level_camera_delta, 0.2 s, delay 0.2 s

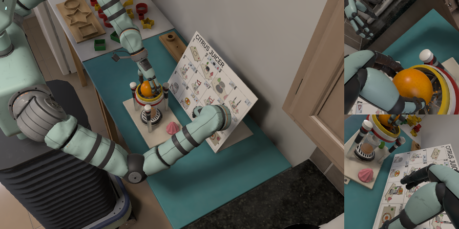R 86 965 657, 0 100 0, -21 0 98, 81, tips 12 -8 104, 18 86 105, 3 86 105. L -97 980 853, 0 100 0, -68 0 73, 49, tips 19 -10 104, 18 -71 105, 3 -71 104. Base. Camera 1999, -1 81 59, 100 1 0

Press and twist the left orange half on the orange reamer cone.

R502501500t500500500i500500500m500500500 L503506504500469499485t497466491i499523496m501511499 B500500500
